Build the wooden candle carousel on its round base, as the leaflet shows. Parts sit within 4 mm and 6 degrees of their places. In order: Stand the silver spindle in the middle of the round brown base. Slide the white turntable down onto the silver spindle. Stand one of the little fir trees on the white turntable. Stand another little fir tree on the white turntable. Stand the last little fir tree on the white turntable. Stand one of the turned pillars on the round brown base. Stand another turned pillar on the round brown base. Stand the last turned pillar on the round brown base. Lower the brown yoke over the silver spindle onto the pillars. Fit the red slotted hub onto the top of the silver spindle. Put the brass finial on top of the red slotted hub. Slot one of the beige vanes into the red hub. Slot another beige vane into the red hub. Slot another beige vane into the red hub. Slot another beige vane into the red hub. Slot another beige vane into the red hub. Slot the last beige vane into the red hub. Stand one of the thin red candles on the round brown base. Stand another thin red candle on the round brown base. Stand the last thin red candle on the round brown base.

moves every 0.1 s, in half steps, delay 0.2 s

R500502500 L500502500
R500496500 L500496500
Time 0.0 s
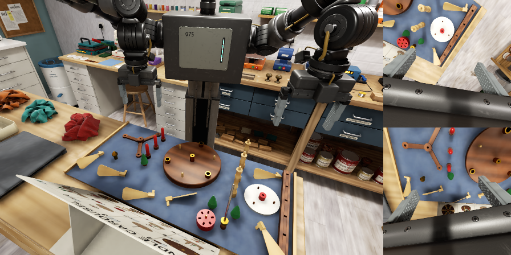C536 R462587401500600500599500488110e407501422 L572569348500600500599500488110e608493399

R500482500e500476504 L499482502e497476503
R499466502e500458504 L499466502e498458504
R499456502e500448504 L499454502e498448504
R499456502e500448504 L501456503e497450503
R500462500e501454503 L502462501e499454502
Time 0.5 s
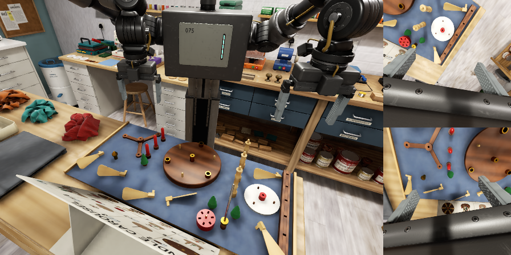C536 R462580401500600500599500488110e407495422 L571563348500600500599500488110e608487399

R500478500e500466500 L501478498e499466502
hold
hold
hold
L499500502
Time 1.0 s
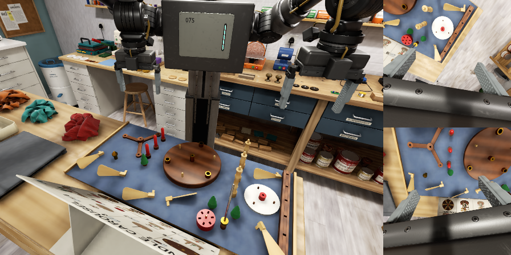C536 R462575401500600500599500488110e407489422 L572557348500600500599500488110e608481398

hold
R500500500500502500500 L499502502500502500500
R497500501500512500500e502482512 L502504496500512500500
R493498501500524500500e500472520 L503506493500524500500
R487496501500538500500 L504508491500540500500
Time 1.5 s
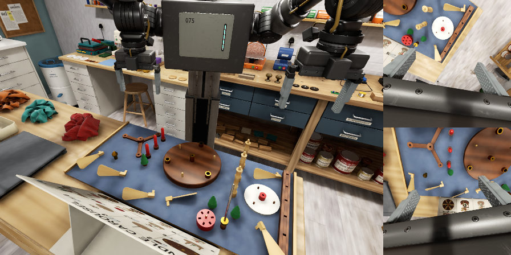C536 R462575401500600500599500484110e407488422 L572557348500600500599500485110e608481398

R481494503500552500500 L504508491500554500500
R481494503500562500500 L502508490500562500500
R481496503500566500500e488490519 L501510487500566500500
R481496503500566500500e487488521 L503510488500568500500
R483496504500566500500 L504510491500570500500e494498500
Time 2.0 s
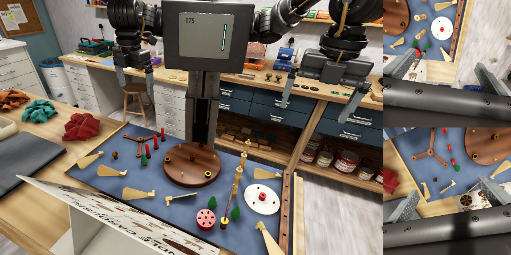C536 R458573402500600500581500441110e404486426 L572559345500600500581500441110e605480398

R483496504500568500500 L504510491497570501500e499502497
R484496502500568500500 L504512491499568502500e500506496
R484496502500568500500 L504512491500568500500e494502498
R486496503500566500500 L501512492500568500500e495504496
R486498503500566500500 L501512492498568499500e497506497
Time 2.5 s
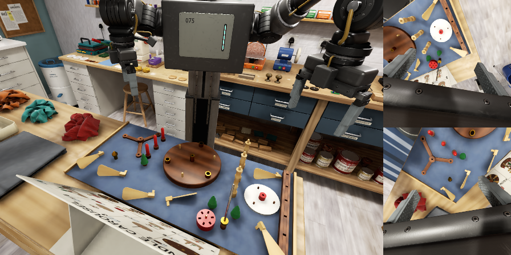C536 R453571402500600500532500405110e400486430 L573561342499600500531500405110e604482397

R486498503500568500500 L502514494498568499500e497504497
R486496503500568500500e497484518 L502514494500566500500e500506496
R486496503499566502500e502474520 L502516496500560500500
R488498502500566500500e500480520 L503516499500544500500
R488498502500568500500 L502512501500530500500e500502500
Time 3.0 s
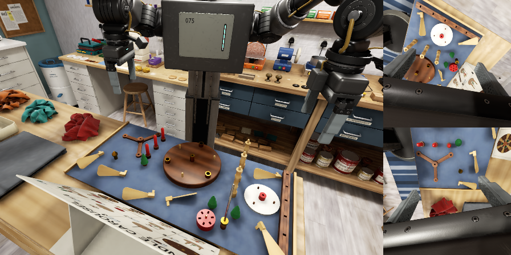C536 R449570403500600500473500404110e398484433 L574565340500600500472500404110e604484395

R486496503500568500500 L500506500500516500500e503502499
R486498503500566500500
R486498503500568500500
R486498503500568500500
R488496502500566500500
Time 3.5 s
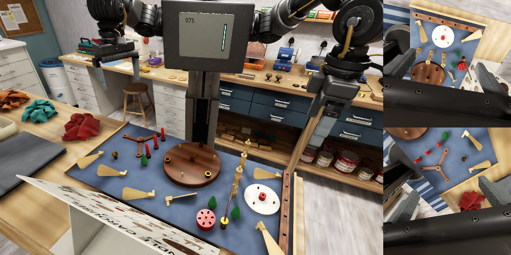C536 R446569403500600500422500437110e396484436 L574566340500600500459500409110e605485394

R488498502500568500500
R486498503500568500500e493494517
R486498503500568500500e496492516
R487496501500566500500e495494513
R487498501500568500500e493496512
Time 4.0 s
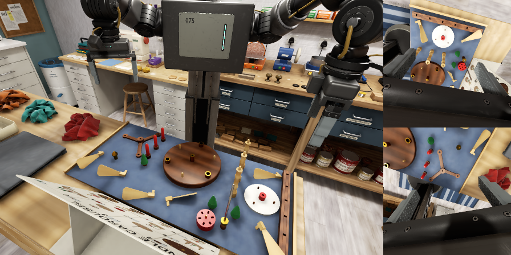C536 R442568404500600500400500493110e393484439 L574566340500600500459500409110e605485394

R486498503500568500500
R486498503500568500500e499486519
R486498503500566500500e503478523
R488498504500566500500e500482520
R486496503500568500500
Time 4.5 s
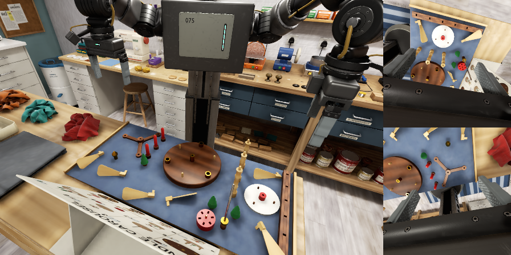C536 R439566404500600500414500552110e392483442 L574566340500600500459500409110e605485394

R486496503500568500500
R484498502500568500500
R484500502502566501500
R483500504502568501500e494496515
R483498504500568500500e495494517
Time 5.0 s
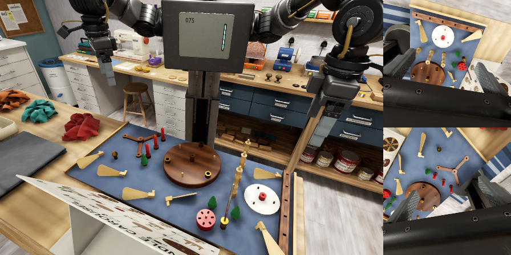C536 R435565405500600500460500592110e389483445 L574566340500600500459500409110e605485394

R481498503500568500500
R480500502500566500500
R480504502500562500500
R481506503500556500500
R488508504500544500500
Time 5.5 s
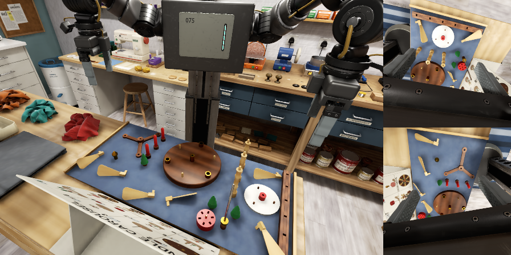C536 R430565405501600500519500598110e386485448 L574566340500600500459500409110e605485394

R495508502499528502500
R500506500499514502500
R500504500
hold
hold
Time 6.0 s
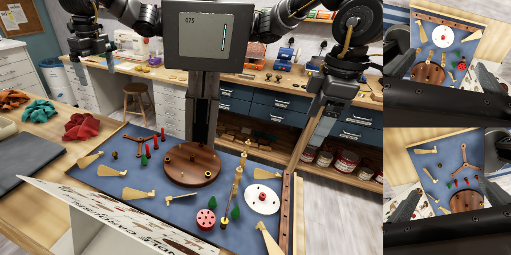C536 R428566406500600500541500591110e385486449 L574566340500600500459500409110e605485394

hold
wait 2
R502504501
L501504503
hold
hold
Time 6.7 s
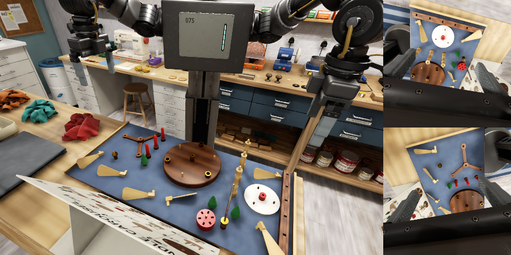C536 R428566406500600500541500591110e385486448 L574566340500600500459500409110e605485394

L500502500
hold
L491506496
L475514492501498503500
L452526484502494505500
L432538476502492510500
L414548468503490514500
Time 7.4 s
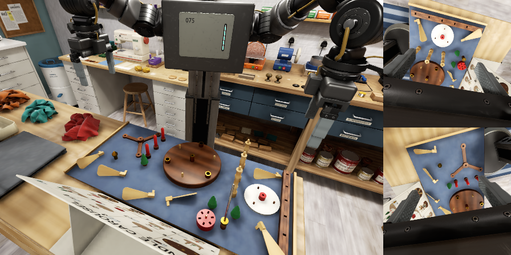C536 R428566406500600500541500591110e385486448 L571568339499600501460500408110e602488392

L404554464504488517500
L396556463506486518460
L395556465506486518460
R500502500 L399558467506488518460
L413556470505488515460
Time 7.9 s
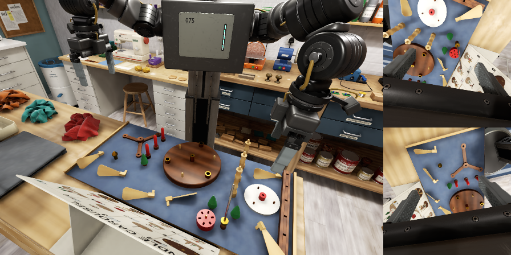C536 R428566406500600500541500591110e385486448 L547580330485599504470500405103e585503383

L435550475502492510460
L459542483501494507460
L480528492500498504460
L493514497
hold
